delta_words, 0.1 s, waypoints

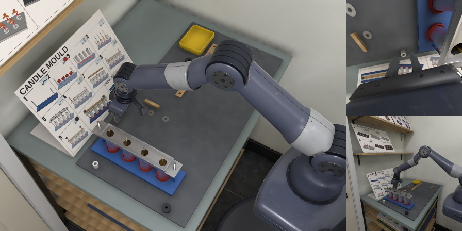R -166 1083 735, -20 98 10, -43 0 -90, 32. Base. Camera 1166, 1 83 56, 100 -1 0

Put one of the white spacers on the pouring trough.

R left 18 down 24 away 17 tipaway 1 ccw 1 tipleft 2 B500499500
